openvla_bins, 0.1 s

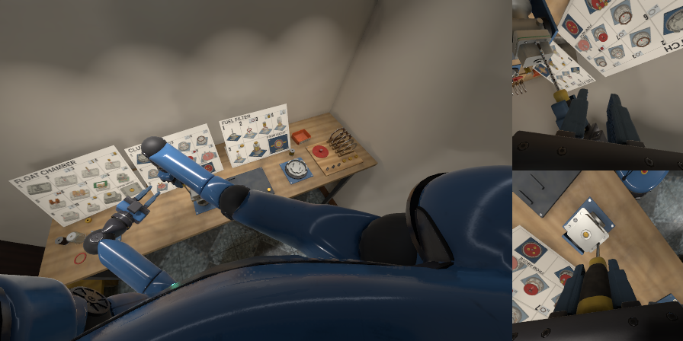R -323 47 735, 0 53 85, -19 83 -52, 30. L -425 88 702, 31 -61 73, -72 -65 -24, 28. Base. Camera 914, 0 -54 -84

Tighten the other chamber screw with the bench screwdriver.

128 128 128 128 149 161 1 128 128 128 128 128 128 77 128 128 128
